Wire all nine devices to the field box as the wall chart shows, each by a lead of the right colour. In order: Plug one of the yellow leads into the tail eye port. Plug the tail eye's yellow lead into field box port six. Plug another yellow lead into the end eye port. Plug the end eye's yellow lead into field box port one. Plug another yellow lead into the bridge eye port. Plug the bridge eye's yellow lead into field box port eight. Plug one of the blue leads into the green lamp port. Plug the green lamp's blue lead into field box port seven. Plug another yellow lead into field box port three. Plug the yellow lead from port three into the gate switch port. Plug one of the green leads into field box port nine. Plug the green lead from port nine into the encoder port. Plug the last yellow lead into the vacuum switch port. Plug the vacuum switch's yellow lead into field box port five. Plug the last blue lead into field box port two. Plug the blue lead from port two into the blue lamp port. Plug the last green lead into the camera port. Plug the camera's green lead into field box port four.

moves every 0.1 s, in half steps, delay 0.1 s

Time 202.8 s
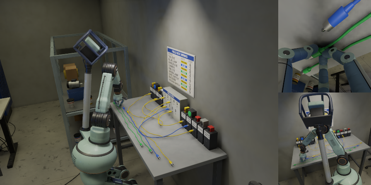C522 R436731757492597523417506445005t500478645i502501644m493501646e438618673

R512442485500504500500t500520491i475486479m529487477
R529446468500514500500t500519491i476487480m528487478
R547456450498526500500
R559462437498532500500
R564464430500532500500t500522489i473485475m531485474
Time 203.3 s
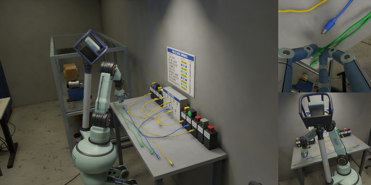C522 R445718747496597524409506460006t500477645i502501645m493501646e437612658

R567466426500534500500t500525486i470483470m534484469
R566466428498534500500t500528484i467482466m537482464
R566466428498534500500
R567466426498534500500
R566466428498534498500
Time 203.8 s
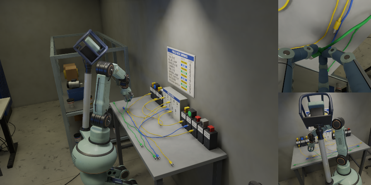C522 R463708727503597525401506490005t500478645i502501644m493500646e433608640

R569466427498534498500
R568470429498534500500
R570476429498536500500
R574482429498536500500
R576488430498536500500
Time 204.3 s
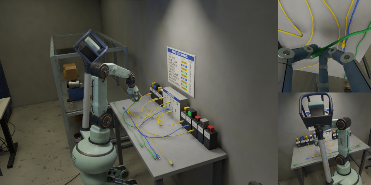C522 R482701707511597522403505523005t500478645i502501644m493500646e426607631

R578498432498536498500
R578504434498536498500
R582512434498536498500
R583520437498536498500
R581526440498534500500
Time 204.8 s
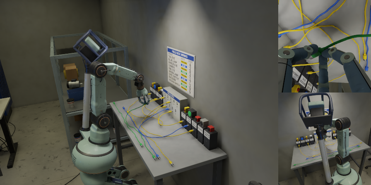C522 R504703689517597517416505554005t500478645i502501644m493500646e426607636

R583530441498534500500
R583532443498534498500
R583534441500534498500
R582536445500534498500
R581538453498534498500
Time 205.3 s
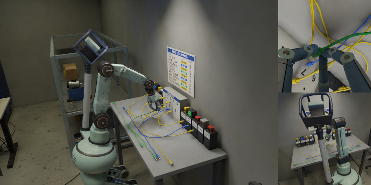C522 R525711673521597512437505577005t500478645i502501644m493500646e439609643

R582548475498524498500
R575554496
R559548508
R539534511
R519518509
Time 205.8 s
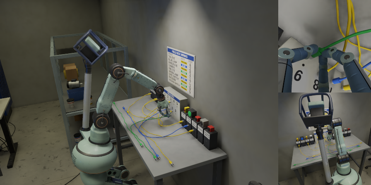C522 R543723671523597509445505583005t500478645i502501644m493500646e457616647

R508506503t500525486i470483470m535484468
Rt500520490i475486478m529487476
Rt500519491i476487479m528487478
R500502500500502500500
R500500502500500500500
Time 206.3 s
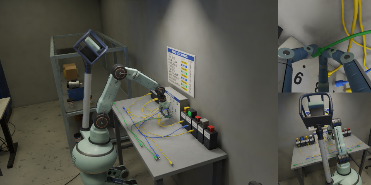C522 R544724672523597508446506584006t500477645i502501644m492501646e458617648

R503494505500496498500
R507490507501492494500
R509490507501490492500
R509492507503490494500
R511496506
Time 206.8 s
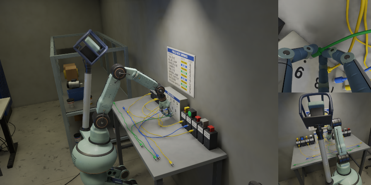C522 R545722673527596511440507580006t500477645i502501644m492501646e457616647

R513498506500498498500
hold
hold
hold
hold
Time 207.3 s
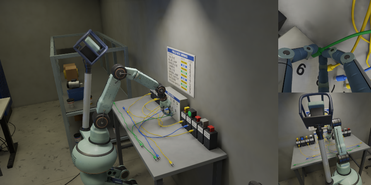C522 R547721674528595512440508579006t500477645i502501644m492501646e458617648

R504498501
R508498503
R510500503
R510500503
R512500504
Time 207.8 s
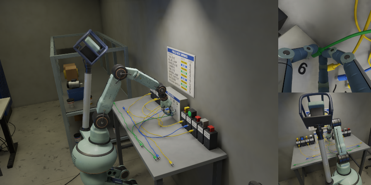C522 R549721675527596511440508579006t500477645i502501644m493501646e459617648

R516500504t500522489i473485475m531485473
R519500507t500525486i470483470m534484469
R521500507t500528484i467481465m536482464
Rm536482465
Rt500527485
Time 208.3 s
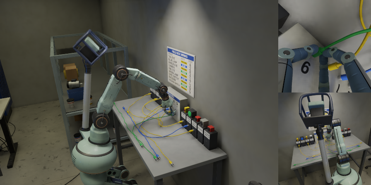C522 R551721675527596511440508579005t500478644i503502645m494501646e461619649

R510500503
hold
hold
R504500501
R498500500
R496500499500498500500i467481466
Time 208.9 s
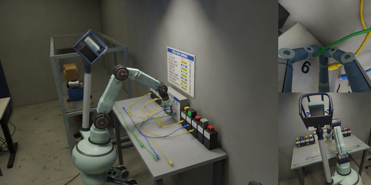C522 R551721675527595511440508579005t500478644i503501645m493501646e461618648

hold
Rt500522489i472484474m532485472
Rt500518492i476486479m528487478
Rt500521490i473484475m531485474
Rt500501498i490495493m513496492
Rt500484499i506504502m499504501
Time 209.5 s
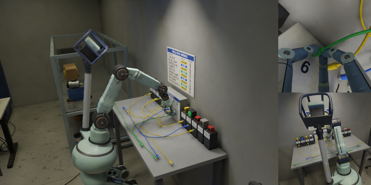C522 R551721675527596512439508579006t500477645i503501645m493501646e461618648

Rt500486498
Rt500485498
Rt500497501
Rt500503503
hold
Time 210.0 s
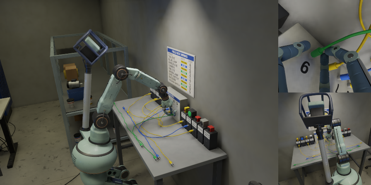C522 R551721675527596512439508579022t500461644i508505647m492504647e460618648

hold
hold
hold
R494482497
R487462490500502500500
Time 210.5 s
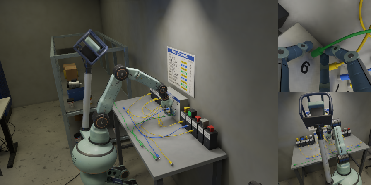C522 R550720675527596512439508579020t500466646i509505647m492505647e459618648

R479448477500510500500
R475442462500520500500
R469438449502528502500
R464436441502534502500
R465446431500536502500
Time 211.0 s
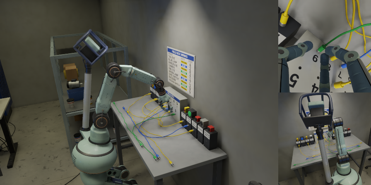C522 R543704664529595507456506590020t500466646i509505647m492505647e446611643

R466460425500536502500
R469478419500536502500
R470494411499536504500
R472508407499536504500
R475514406500536502500
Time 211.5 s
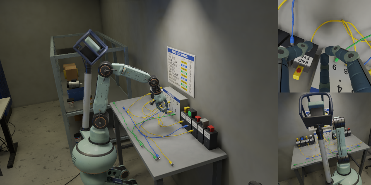C522 R534699641528596498488505599020t500466646i509505647m492505647e435608641

R475516402498536502500
R473516401498536502500
R473518401500536502500
R475518404500536502500
R475518404498536502500
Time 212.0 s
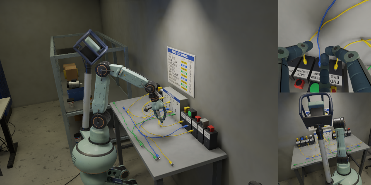C522 R527703615525596490521504598020t500466646i509505647m492505647e434608641

R475516402498536502500
R473516401498536502500
R473518401500536502500
R475520402500536502500
R475522402498536502500
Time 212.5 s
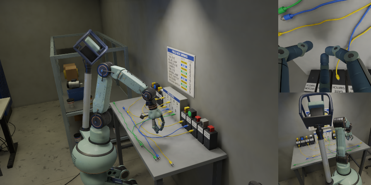C522 R519708588519597483552504585020t500466646i509505647m492505647e440609638

R476528406498536502500
R476536408500536502500
R477542414500534502500
R480546423498532502500
R484540441498526502500
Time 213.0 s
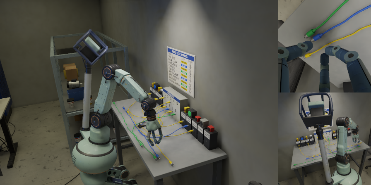C522 R513717565511597479577505564020t500466646i509505647m492505647e450612628

R489530460498518502500
R495516479498510500500
R499504494500504500500
hold
R500500500
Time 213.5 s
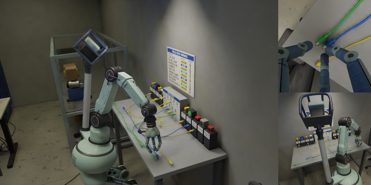C522 R511721559509597478582506557020t500466646i509505647m492505647e453614625

R500504500
R502516500
R502528500500498500500
R502536500
R502538500
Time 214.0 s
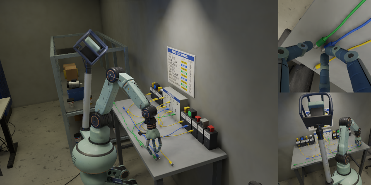C522 R511727559509597478581506558020t500466646i509505647m492505647e456615623

R502534500
R500528500
R496518499m499501500
R492508497
R489504494
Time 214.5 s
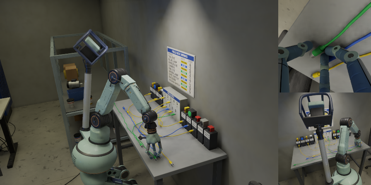C522 R511733559509597478581506558020t500466646i508505647m492505647e458616621

R487506494
R492508497
R500512500i502500501
R502512500i505501503
R502512498i508503505m501500500
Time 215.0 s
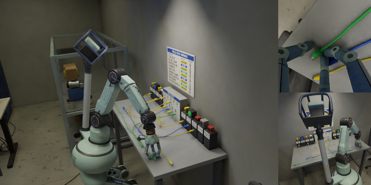C522 R509734559509597477581506558018t500466646i506503644m491504646e458616620

Ri510504506m501501500
R500512498i511506506m502502501
Ri513507506m502504501
Ri514509507
Rt500504500i499500502m505498500
hold
Rt500504500
Rt500504500i498500501
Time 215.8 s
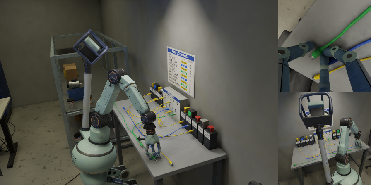C522 R510734559509597477581506558013t500469646i505501645m493503647e458616621

R498514498500500502500t500504500i498501501
Rt500504500
Rt500504500
Rt500505500
Rt500506498i493498496m510496494
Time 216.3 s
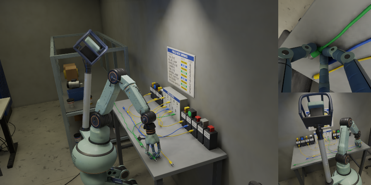C522 R510734559509597477581506558009t500474647i505501646m493503648e458616621

R498516498t500517492i479489484m525487482
Rt500527484i468483469m536481466
Rt500529483i466482465m538480463
Ri466482465m538480463
R496506499
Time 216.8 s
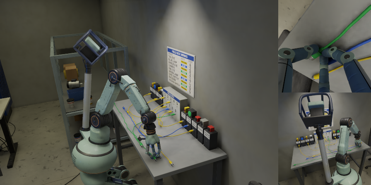C522 R510734558510597477581506558005t500478645i503500645m494502646e459616621

R496488499
R500464502
R507446505t500524487i469484471m534482468
R513446508500494500500t500519491i474487479m529485476
R521458511500482500500
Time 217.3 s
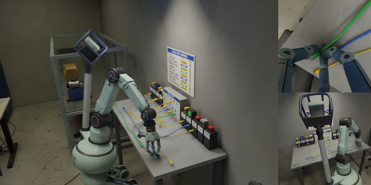C522 R511726559509597477581506558005t500478645i503500645m494501646e454614624

R526472514500472500500i474487478
R534480517500466500500
R539482522500464502500
R541484522500464500500
R541484522502464500500
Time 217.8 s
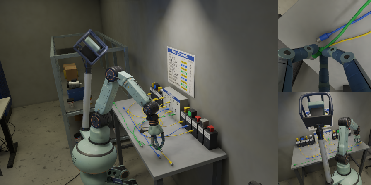C522 R520719564515597480562507579005t500478645i504500645m494501647e454614626

R539484522502464500500
R539488522500464500500
R541490522500464500500
R541492522500464500500
R542496520500464498500
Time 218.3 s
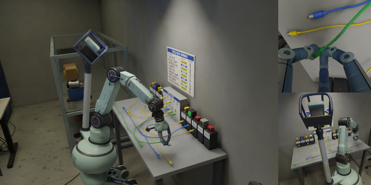C522 R531715570520597487532507595005t500478645i504500645m494501647e457615625

R542498520500464498500
R541500522500466500500
R541504522500466500500
R544506520500464500500
R544508518500464500500
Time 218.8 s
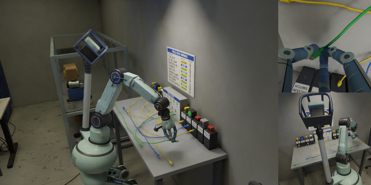C522 R543715576523597494499507600005t500478645i504500645m494501647e463619623

R542510518502464498500
R544512520502464498500
R544514520500464500500
R542514520500466500500
R542514518500466498500
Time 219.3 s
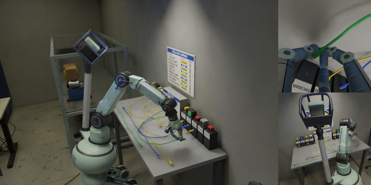C522 R554718581523597502465506594005t500478645i504500645m494501647e471624620

R548516519500468498500
R557522524500476500500
R561524524500486500500
R556522522t500520490i473486477m530485475
R541516514t500522489i471486474m532484472
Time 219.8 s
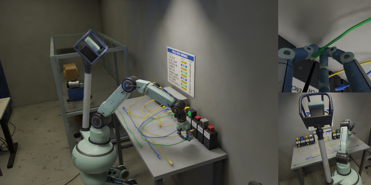C522 R569724587522597508446506584005t500478645i504500645m494501647e482634617

R519510507500500498500t500519491i474487478m529485476
hold
hold
hold
R507488507500504498500
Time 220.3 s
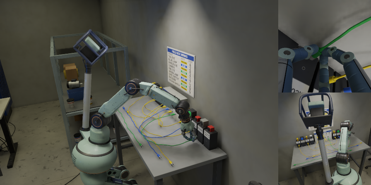C522 R573726588522597508446506584005t500478645i504500645m494501647e484635617

R514478514503506496500
R516480516
R516490512500502498500
R511496506
hold
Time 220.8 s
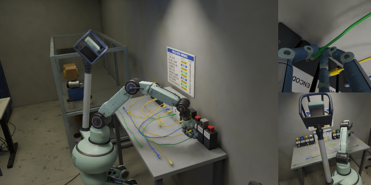C522 R576722591525597508448506585005t500478645i504500645m494501647e484636619

hold
hold
hold
R502502502
R506502503
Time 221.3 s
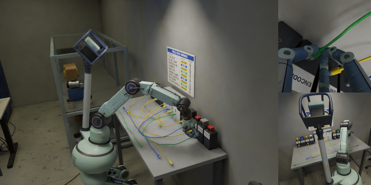C522 R577722591525597508448506585005t500478645i504500645m494501647e484636619

R510500503
R510500503
R512502504
R516500504
R517500506t500522488i470485473m532483471
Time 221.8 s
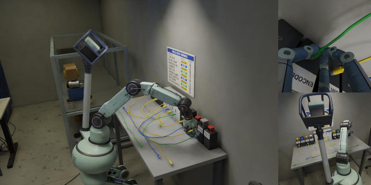C522 R579722592525597508449506586005t500478645i504500645m494502647e486638618

R519500509t500525486i467484469m534482467
Rt500528484i464482464m536480462
hold
hold
hold
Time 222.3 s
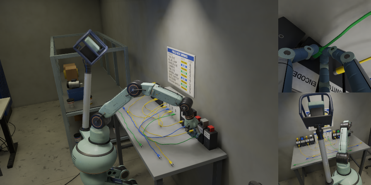C522 R581722593524597507449506586005t500479645i504500645m495502646e487639618

R509500505
hold
R504500503
R500500502
R498500502
hold
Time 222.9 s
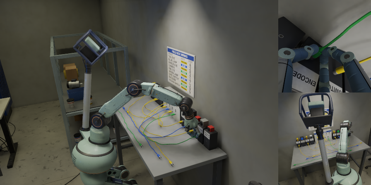C522 R580722593525597507449507586005t500478645i504500645m495501646e487638618

R500500500
hold
Rt500520489i470485473m532483470
Rt500485500i505505502m498503500
Rt500484499m497504501
R500500500t500484498m497504500
Rt500492501m499502500
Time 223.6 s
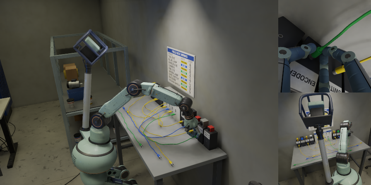C522 R580722593525597508448507585018t500466644i507503646m492504647e487638618

Rt500501502
Rt500504503
Rt500504502
hold
Rt500501500
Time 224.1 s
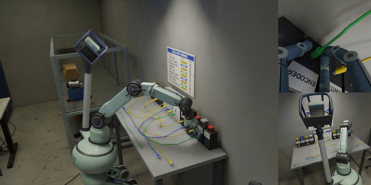C522 R580722593525597508448506585020t500465647i509504647m492505647e487638618

hold
hold
R492480497
R485462494500502500500
R478462487500512500500
R470474480500524500500
